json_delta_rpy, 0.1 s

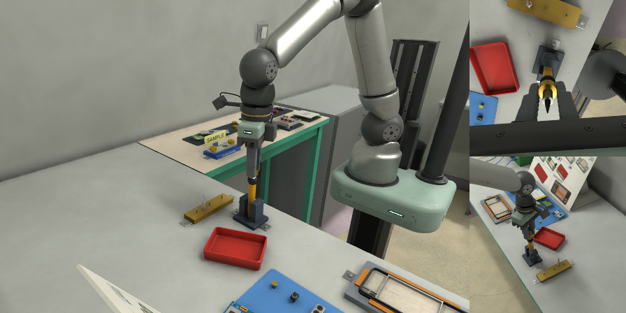R 489 -132 943, 0 0 -100, -92 -38 0, 23. Camera 992 252 1255, -69 -60 -41, -67 75 2

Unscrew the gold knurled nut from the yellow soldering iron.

{"arm": {"position": {"x": -0.2, "y": 0.0, "z": 0.6}, "rotation": {"roll": 0.0, "pitch": 0.0, "yaw": 12.2}, "grip": 0.00}}
